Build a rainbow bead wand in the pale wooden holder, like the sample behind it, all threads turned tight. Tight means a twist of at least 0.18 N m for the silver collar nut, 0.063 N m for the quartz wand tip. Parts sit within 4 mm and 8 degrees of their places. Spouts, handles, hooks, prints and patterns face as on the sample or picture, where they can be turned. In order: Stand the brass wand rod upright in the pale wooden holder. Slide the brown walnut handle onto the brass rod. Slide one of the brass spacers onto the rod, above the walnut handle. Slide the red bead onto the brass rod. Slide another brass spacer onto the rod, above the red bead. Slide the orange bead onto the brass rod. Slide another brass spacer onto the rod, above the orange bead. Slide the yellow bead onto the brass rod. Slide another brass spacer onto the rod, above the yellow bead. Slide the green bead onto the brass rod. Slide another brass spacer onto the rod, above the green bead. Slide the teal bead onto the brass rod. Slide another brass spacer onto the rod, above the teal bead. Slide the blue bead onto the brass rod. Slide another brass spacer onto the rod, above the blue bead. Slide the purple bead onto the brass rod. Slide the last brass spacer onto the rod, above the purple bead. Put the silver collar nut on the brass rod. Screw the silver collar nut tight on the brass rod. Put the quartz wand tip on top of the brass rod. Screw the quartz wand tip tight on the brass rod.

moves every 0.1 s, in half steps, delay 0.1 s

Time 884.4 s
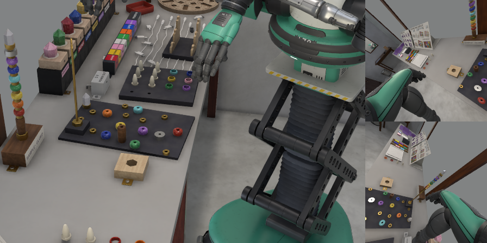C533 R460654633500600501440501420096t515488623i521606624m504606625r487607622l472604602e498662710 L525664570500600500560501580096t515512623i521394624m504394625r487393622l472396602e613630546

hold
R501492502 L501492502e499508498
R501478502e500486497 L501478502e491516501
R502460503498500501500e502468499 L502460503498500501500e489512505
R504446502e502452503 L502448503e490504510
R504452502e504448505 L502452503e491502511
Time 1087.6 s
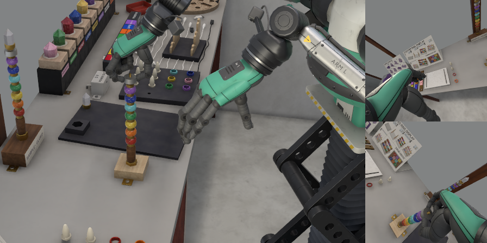C533 R478672558500600499400500496014t517526607i517566608m506545563r490543556l478541551e528629642 L522643471500600499597501523096t515512623i521394624m504394625r487393622l472396602e609627429

R502504499500616500500e460496401
R503504498502614499500e468478402
R503504498500614497500e477450401
R504504499500614497500e486440403
R503502500502586499500e493454423
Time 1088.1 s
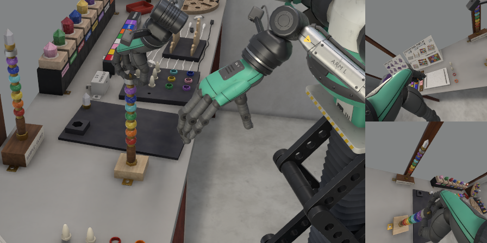C533 R479672558500600499435501576014t517526607i517566608m506545563r490543556l478541551e521624623 L522642471500600499597501523096t515512623i521394624m504394625r487393622l472396602e609627429

R502502499503544500500
hold
hold
hold
hold
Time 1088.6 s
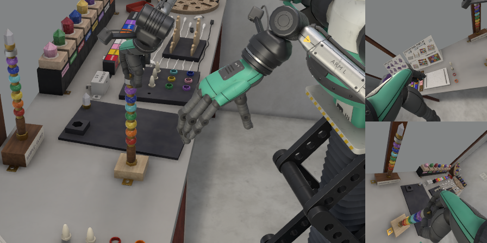C533 R479672558499600500460500592014t517526607i517566608m506545563r490543556l478541551e521618613 L522642471500600500597501523096t515512623i521394624m504394625r487393622l472396602e609627429

R502502499499496498500t500510496i502488495e501492502
R500502500499490498500t500504498i501495498e502482503
R500502500500478500500t500499500i500501500e505476514
R500502500500464500500e508470521
R498502501500434500500t499497500i500502500e515460548
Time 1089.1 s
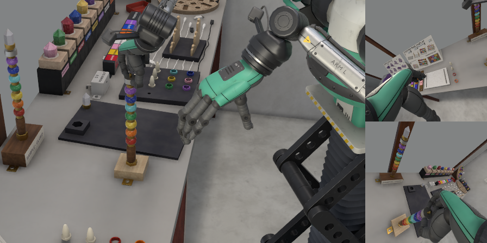C533 R479672558500600500451500587015t517526606i517567608m506545563r490543556l478541551e521615614 L522643471500600500597500523096t515512623i521394624m504394625r487393622l472396602e609627429

R498500501500406500500t499497500i500502500
R501500502502392499500t499495501i499505500m500500501
R500496500500390500500t500497500i499505500m500499505r500498504l501498503
R498498501500390500500m500498507r500499504l500498505
R498500501498388501500i500501500m500499507r500499507l500499503
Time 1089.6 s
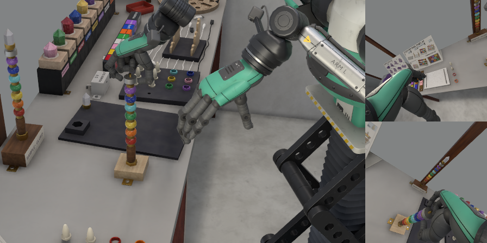C533 R479672558501600500402501520022t516521607i517573608m506544566r490541558l479540553e526610632 L522642471500600500597501523096t515512623i521394624m504394625r487393622l472396602e609627429

R500500500498388501500m500500506r500499505l500499505
R500500500498390501500r500499505e533522562
R497498500498398501500r500500502l501500504
R496498501498404501500m500501501r500500501
R497502500500408500500r500500501
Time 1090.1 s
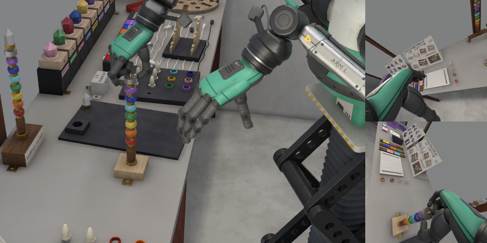C533 R479672558500600501428500431022t517521607i517573608m506543573r490540565l479539559e533616650 L522642471500600500597501523096t515512623i521394624m504394625r487393622l472396602e609626429

R496500498500408500500m500500501
R497500500500406500500e479542475
R499500498500398500500
R502502499500392500500
R503502498500388500500
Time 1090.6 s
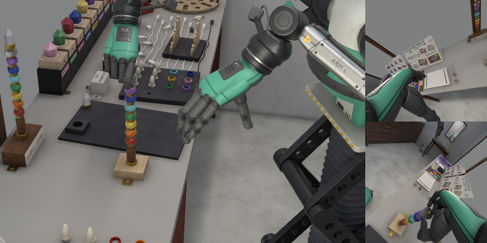C533 R478672558500600501505501400023t517521607i517573608m506543574r490540566l479539560e530625646 L522642471500600499597501523096t515512623i521394624m504394625r487393622l472396602e610626429

R502502499500388500500
R502500499500388500500e462494387
R503500498502400499500
R502498499503440500500
hold
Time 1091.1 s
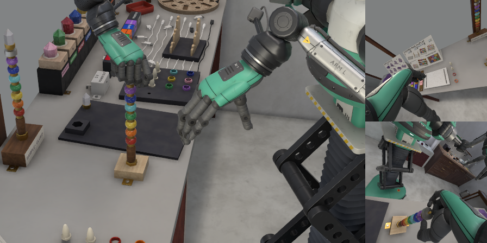C533 R479673557501600499584499446022t517521607i517573608m506543574r490540566l479539560e521627618 L522643471499600500597501523096t515512623i521394624m504394625r487393622l472396602e609627429

hold
R500498503501500502500
hold
R500500500t500504500i500496500
R501500502500504500500t501505500i501495500
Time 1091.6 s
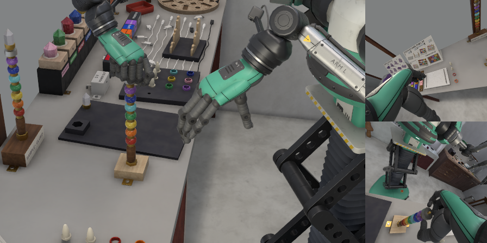C533 R479672557500600500585500447021t517522607i517572608m506543574r490540566l479539560e520627617 L522643471500600500597501523096t515512623i521394624m504394625r487393622l472396602e609627429

R501500504500508500500i501495500
Rt500503500i500495500
Ri500495500
Rt500498500i500499500
R500500500500506500500t500503498i501495497m500500498r500500498l500500499
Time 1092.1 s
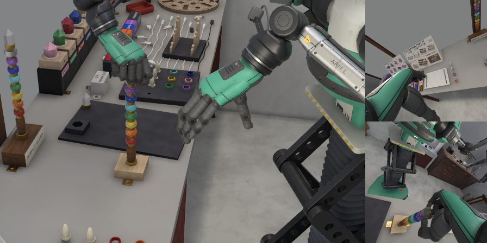C533 R479672558500600500583500444015t517525607i517566608m506543574r490540566l479539560e521627619 L522642471500600500597501523096t515512623i521394624m504394625r487393622l472396602e609627429

R500500500500520500500t501509496i502491495m500500497r500500497l500500497
R500500503500542500500t501512496i502489495m500500497e511496549
R500498503500574500500m500500497r500500497l501500497
R500498503500602500500t502512496i502488495m500500497r500500497
R500498503498614501500m500500497r500500497l501501498e541490606
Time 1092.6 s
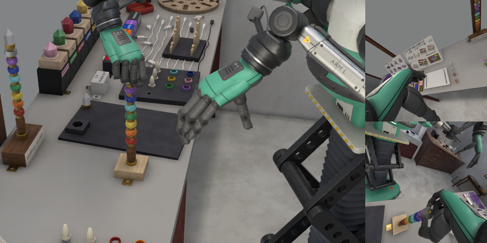C533 R478673558500600501546501411012t517527606i518565607m506543570r490540562l479539556e524627634 L522643471500600500597500523096t515512623i521394624m504394625r487393622l472396602e609627429

R500498503498614501500m500500497r500500497l500500498
R500498500496608501500m500500497l500500498e542474574
R500498500496602501500m500500497r500501497l500500498 Le498498501
R502498499498596501500
R502496499498592501500m500501498l500501498
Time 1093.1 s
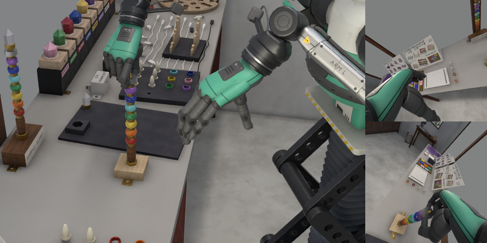C533 R478673558500600501456501410012t518527606i518565608m506543565r491541558l479540553e533619651 L522642471499600500597501523096t515512623i521394624m504394625r487393622l472396602e609627429

R502500499498592501500m500501498r499501498
R500498500500594500500e492490489
R500498500500600500500
R502498499500608500500m500501499r500502499l500501499e470482445
R502500499500614500500
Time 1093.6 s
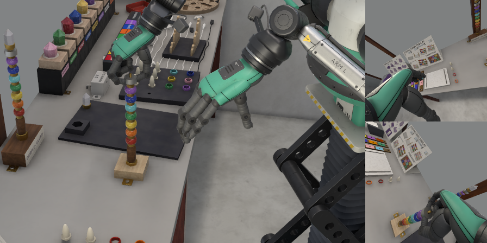C533 R478673559501600500406501466012t517528606i518565608m506545563r490542556l479541551e532616648 L522642471500600499597501523096t515512623i521394624m504394625r487393622l472396602e609626429

R500498497500616500500e459482406
R500498497502618499500
R502498499502618499500e466492389
R503500498502618499500e475492392
R503500498503618498500e488474385
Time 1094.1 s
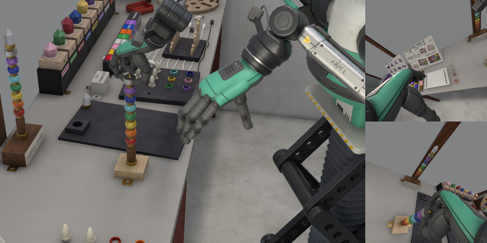C533 R478673558500600498422501563013t517528606i518565608m506545562r490543555l478542550e524613627 L522643471500600499597501523096t515512623i521394624m504394625r487393622l472396602e609627429

R503500498503612498500e501462393
R502498499502576499500e505472429
R502498499502532499500
hold
hold
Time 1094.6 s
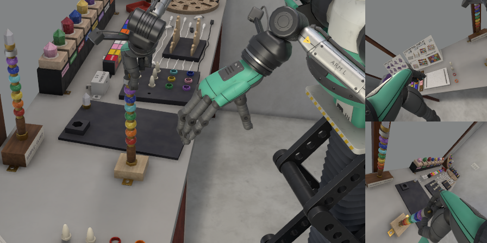C533 R479673558500600500476500597013t517528606i518565607m506545562r490543555l478542550e523607607 L522643471500600500597501523096t515512623i521394624m504394625r487393622l472396602e609627429

hold
hold
R502498499500498500500t501508496i502490496
R500498500500492500500t500503499i500496499
R500498500500480500500t500499500i499500500
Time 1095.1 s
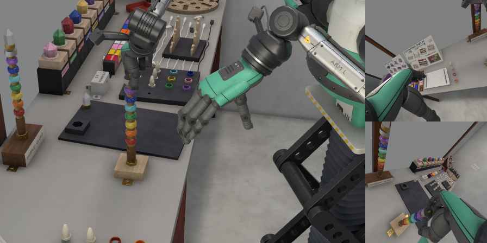C533 R479673558500600500475500597013t518527606i518565608m506545562r490543555l478542550e523607606 L522643471500600500597501523096t515512623i521394624m504394625r487393622l472396602e609627429

R500500500500462500500i500501500
R498500501500432500500t499498500i500501500e509478550
R498498501500404500500t499497500i500502499
R500498503500388500500t499494500i500505499m500499502r500499501l500499501e520480592
R500500503500384500500t499496500m500499505r500499502l500499503
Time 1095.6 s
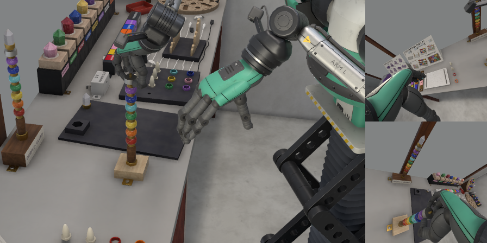C533 R478673558500600500427500568018t517524607i517569608m506545563r490543555l478542550e525603616 L522643471500600500597501523096t515512623i521394624m504394625r487393622l472396602e609627429

R500498503500384500500i499503500m500500506r500498506l501498506e531502606
R500498500498384501500m500500506r500499504l500500504
R500498500498386501500m500500506r500499506l500500502e536520593
R498500501500388500500m500499505r500499505l500500502
R498500501500396500500
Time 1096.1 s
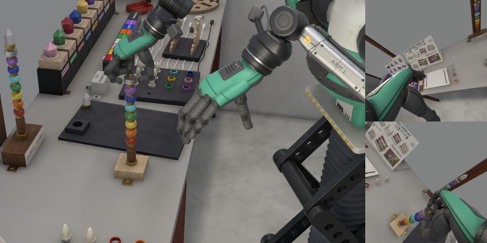C533 R479673558500600501404501472023t516521607i517573607m506544572r490541563l478540556e532605641 L522643471500600500597501523096t515512623i521394624m504394625r487393622l472396602e609627429

R497500500498408501500
R496500501498414501500m500500501r500500501l500500502
R496498501500416500500
R497500500500414500500
R500500500500410500500
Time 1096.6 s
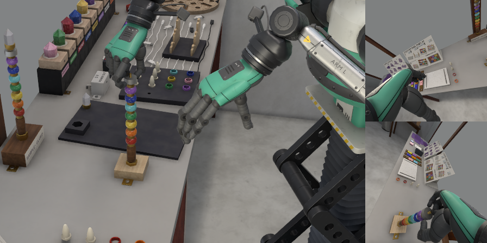C533 R478673558500600501461501408022t516521607i517573607m506544574r490540566l478540559e533615649 L522642471499600500597501523096t515512623i521394624m504394625r487393622l472396602e609627429

R500502500500402500500l501499501
R502500499500394500500
R502500499500388500500e457522417
R502500499500384500500
R502500496500382500500
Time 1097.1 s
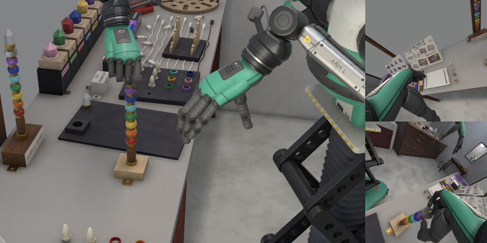C533 R478673558500600500542500409022t516521607i517573607m506544574r490540566l479539560e526623638 L522642471500600499597501523096t515512623i521394624m504394625r487393622l472396602e609627429

R503504498503382500500
R502500499504384502500e483494369
R503498500503406500500
R503496500503448500500
hold
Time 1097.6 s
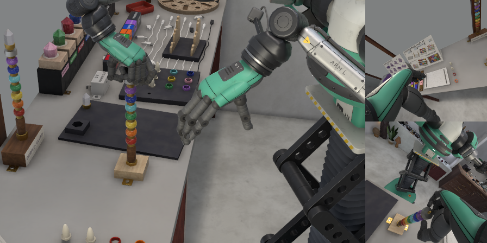C533 R479673557501600498598499481022t516521607i517573607m506544574r490540566l479539560e520624606 L522643471500600500597500523096t515512623i521394624m504394625r487393622l472396602e609627429

R499500506504498502500
R500500503
R500500500501496502500t501505500i501495500
R500500497500486500500
R502500499500484500500i501495500
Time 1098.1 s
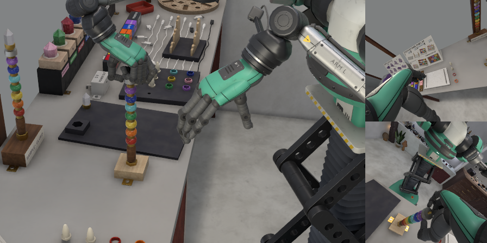C533 R479673558500600500599500485019t517523607i517570607m506544574r490540566l479539560e520624605 L522643471500600500597501523096t515512623i521394624m504394625r487393622l472396602e609627429

R502500499t500499500i500495501
Rt499497500
Rt499500499i500499499
R500500500500506500500t500507498i501496497m500500498r500500498l500500498
R500500500500520500500t501512496i502492495m500500497r500500497
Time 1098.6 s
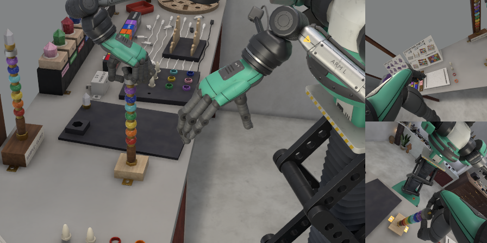C533 R479673558500600500599500489015t517524606i518565607m506544574r490540566l479539559e520624604 L522643471500600500597501523096t515512623i521394624m504394625r487393622l472396602e609627429

R500498500500546500500t501512496i502491495m500500497l501500497
R498498501500578500500t502512496i502489496m500500497r500500497e503498585
R498498501500598500500m500500497r500500497l501501497
R500498503498608501500m500500497r500500497
R500498503497610500500t501511496i501488495m500500497r500500497l500500498e533492622
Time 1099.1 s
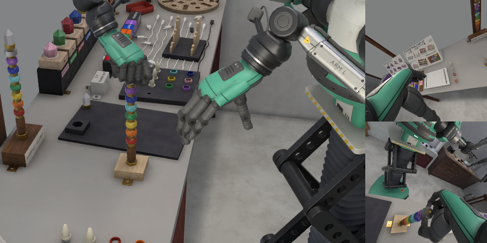C533 R479673557500600501577501437012t517527606i518565607m506544569r490540561l479540555e521624618 L522643471500600500597500523096t515512623i521394624m504394625r487393622l472396602e609627429

R500498503497610500500m500500497r500500497l500500498
R498498501497608500500
R500498500498608501500m500500497r499501498l500501498e546472583
R500498500497604502500
R500498500497596502500e534448540 Le502498499
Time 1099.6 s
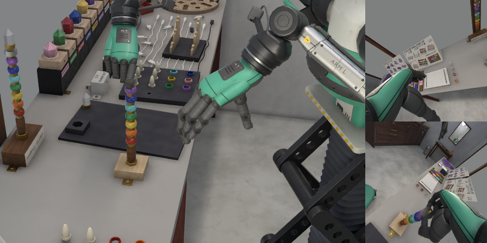C533 R478673558501600501492501400012t517527606i517565607m507544565r490541558l479540552e529621644 L522642471500600500597500523096t515512623i521394624m504394625r487393622l472396602e609627429

R500498500498590501500m500501498r500501499l500501499
R500498500498586501500
R502498499498584501500e509448489
R502498499500586500500r500502499
R502498499500594500500e490456460
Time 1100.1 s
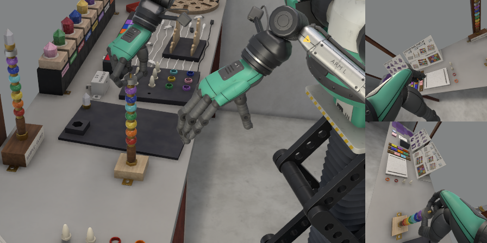C533 R478673558500600500424500435013t517527606i517565607m506545562r490542556l478541551e535608649 L522643471500600500597500523096t515512623i521394624m504394625r487393622l472396602e609627429

R500498500500602500500
R500498500501606502500e474466424
R499498498501608502500
R500498500502610499500e472478401
R502498499502610499500
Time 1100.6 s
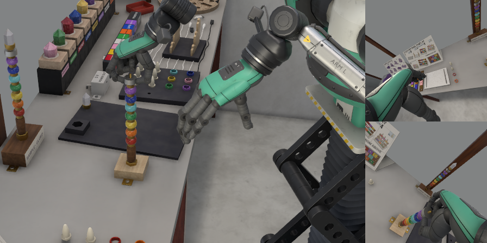C533 R478673558500600499405501530013t517527606i517565607m507545562r490543556l478541551e529599629 L522643471500600499597501523096t515512623i521394624m504394625r487393622l472396602e609627429

R502498499502610499500
R502498499502610499500e479514404
R502498499502608499500
R503498498502596499500
R503498498502558499500
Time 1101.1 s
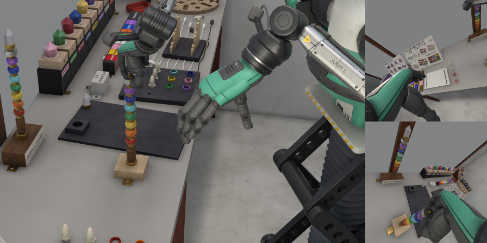C533 R479673558499600500461500592013t517527607i517565607m507545562r490543556l478541551e525601610 L522642471500600499597501523096t515512623i521394624m504394625r487393622l472396602e609627429

hold
hold
hold
hold
hold
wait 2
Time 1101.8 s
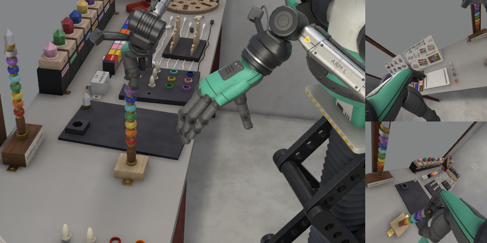C533 R479673558500600500476500597013t517527607i517565607m507545562r490543556l478541551e524604605 L522643471500600500597501523096t515512623i521394624m504394625r487393622l472396602e609627429

R502498499500498500500t502510496i502489495
R502498499500492500500t501505498i501495498
R500498500500480500500t499500500i500500501
R500498500500464500500t499499500i500501500e506484525
R498498501500432500500t499498500i500501500
R500498503500402500500t499497500i500501499e517470574
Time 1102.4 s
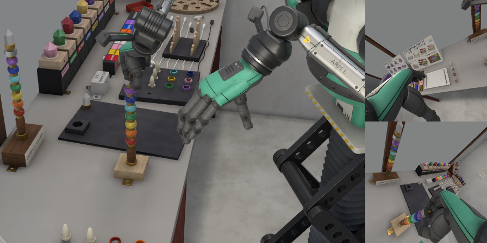C533 R479673558500600500450500587016t517526607i517568608m507545562r490543556l478541551e525601610 L522643471500600500597501523096t515512623i521394624m504394625r487393622l472396602e609627429

R500498503500388500500t499495500i500503499
R501498502500386500500t499495499i499505499m500499505r500498504l500500503
R500498500500384500500t500497500m500499506r500499503l500499503e527504604
R500500500500384500500m500500507r500498507l501498506
R498500501500386500500m500500506r500499504e531522594
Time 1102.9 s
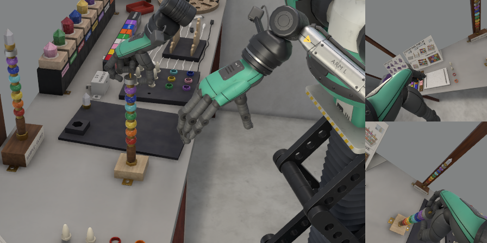C533 R479673558501600501400501503023t516520607i517573607m507544568r490541560l478540555e531600635 L522642471500600500597501523096t515512623i521394624m504394625r487393622l472396602e609627429

R498500501498390501500m500500505r500500504l500500503
R498498501498402501500t500501499m500500504r500500502l500500502
R498500501498412501500r500500502
R497500500500418500500
R497502500500418500500r500500502l500500501
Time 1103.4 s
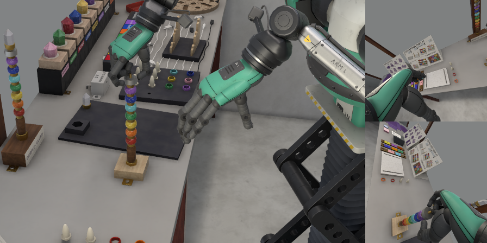C533 R479673558500600500428500431023t516521606i517573607m506544574r490541565l479539559e535606648 L522643471500600500597501523096t515512623i521394624m504394625r487393622l472396602e609627429

R497500500500418500500r500499501
R498500501500414500500
R500500500500404500500
R502502499500396500500
R500502497500390500500e456528423
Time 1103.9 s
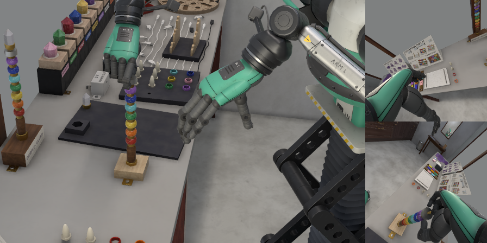C533 R478673558500600500498500400022t516521606i517573607m506544574r490540566l478539559e531618646 L522642471499600499597501523096t515512623i521394624m504394625r487393622l472396602e609627429

R500500497500386500500
R503500498501384502500
R504500499503384500500e469504376
R503500500503384500500
R502498499503394500500
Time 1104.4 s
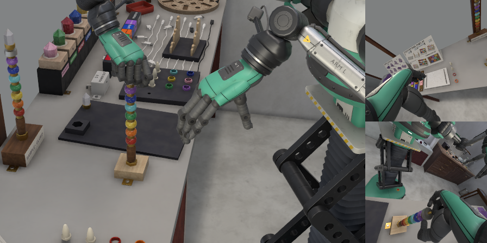C533 R479673558500600499584499445022t516521606i517573607m506544574r490540566l478539559e521623622 L522642471500600499597501523096t515512623i521394624m504394625r487393622l472396602e609627429

R502500499503434500500
R501498502504474502500
hold
hold
hold
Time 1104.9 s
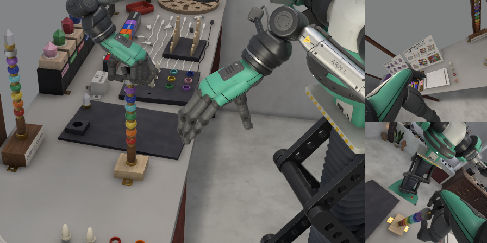C533 R479673558500600500598500482022t516521606i517573607m506544574r490540566l478539559e520624606 L522642471500600500597501523096t515512623i521394624m504394625r487393622l472396602e609627429

hold
R499500498
hold
hold
R498500501500498500500
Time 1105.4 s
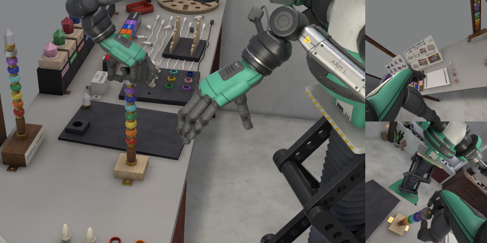C533 R479673557500600500598500482022t516521606i517573607m506544574r490540566l478539559e520623605 L522643471500600500597501523096t515512623i521394624m504394625r487393622l472396602e609627429

R497500500500492500500t501505500i501495500
R499500498500486500500
R499500498500488500500
Ri500496500
Ri500496500
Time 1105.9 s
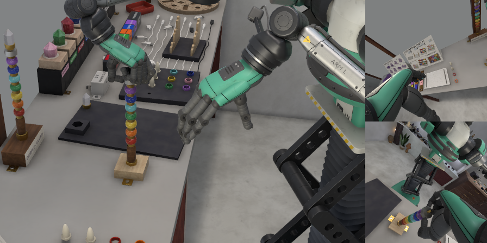C533 R478673557500600500599500489015t517526606i517568607m506544574r490540566l478539559e521624602 L522643471500600500597501523096t515512623i521394624m504394625r487393622l472396602e609627429

R501500502500504500500t499499500i500499500
R501500502500516500500t500504499i501495498m500500498r500501498l501500498
R500500500500534500500t501509497i502491496m500500497r500500497
R497500500500564500500t501511496i502490495m500500497r500500497l501500497e502496570
R498500501500592500500t501511496i501489496m500500497r500500497
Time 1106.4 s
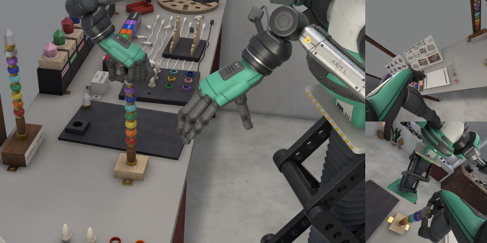C533 R478673557500600500594500466013t517527606i518565607m507544571r490540563l479539557e520624610 L522643471500600500597501523096t515512623i521394624m504394625r487393622l472396602e609627429

R500498503497606500500t502512496m500500497r500500497l500500498e518490626
R500496503497608500500i502489496m500500497r500500497l500500498
R500498503497608500500m500500497r500500497l500500498
R500498500498610501500e540486602
R500498500498610501500i502488495m500500497r500501497l500501498
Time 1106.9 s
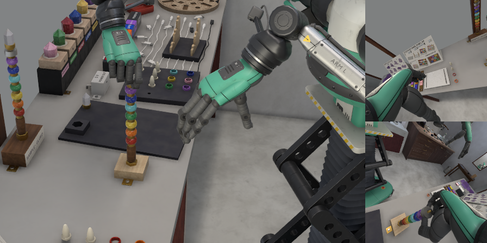C533 R478673558500600501527501404012t517528606i518566607m507544567r491540559l479540554e526621638 L522643471500600500597500523096t515512623i521394624m504394625r487393622l472396602e609627429

R500498500497606502500e542462568 Le502500499
R500498500497598502500m500500497l500501498e537446544
R502498499498588501500m500501498r499501499
R502498499497584500500
R502498499497582500500
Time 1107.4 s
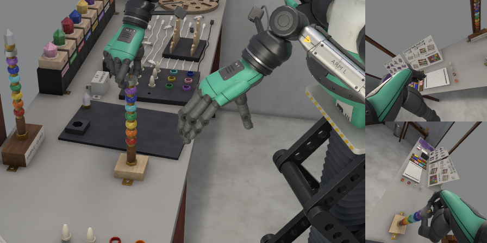C533 R478673558500600500445500416013t517528606i518566607m507545563r490541557l478541552e534609649 L522643471500600500597501523096t515512623i521394624m504394625r487393622l472396602e609627429

R502498499500584500500r500502499l500501499e497486490
R501498502500592500500e485508483
R500498500500602500500
R500498500500608500500
R499498498500610500500e468474419
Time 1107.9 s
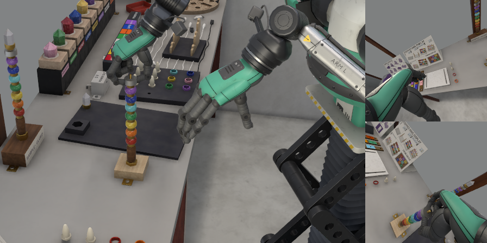C533 R478673558501600499401501484013t517528606i518566607m507545563r490543556l478542551e531607642 L522642471500600499597501523096t515512623i521394624m504394625r487393622l472396602e609626429

R499498498500610500500
R502500499502610499500e470488401
R503500500502610499500e474492397
R503498500502610499500e482494397
R503500498502608499500
